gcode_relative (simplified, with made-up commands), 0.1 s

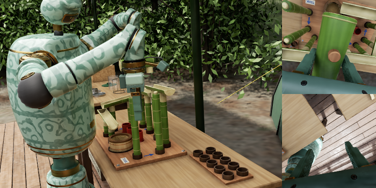R 428 -383 375, 1 1 -100, 14 -99 -1, 70. L 311 259 422, 1 1 -100, -45 89 1, 55. Base. Camera 619 -1336 660, -18 96 -23, 98 16 -8

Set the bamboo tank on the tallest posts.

T2 G91 G1 X0.1 Y-17.3 Z-1.9 A0.0 B0.0 C0.0 S45.0
